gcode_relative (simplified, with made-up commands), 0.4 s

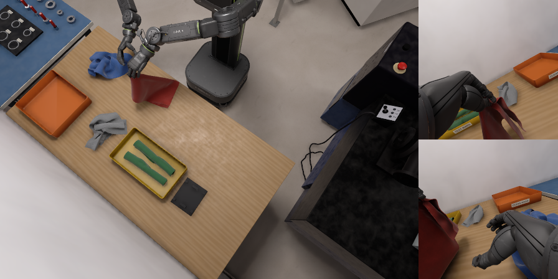R 582 -176 946, 42 73 -53, 87 -50 0, 65, tips 13 1 104, 18 78 105, 3 78 105, -11 79 102, -22 76 91. L 666 -58 1060, 33 -26 -91, -94 0 -34, 0, tips 5 -40 102, 18 -38 104, 4 -52 104, -10 -47 102, -23 -42 92. Base. Camera 998 574 2095, -24 -16 -96, -55 84 0

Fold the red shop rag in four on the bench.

T1 G91 G1 X0.0 Y0.0 Z0.0 A0.0 B0.0 C0.0 S65.1
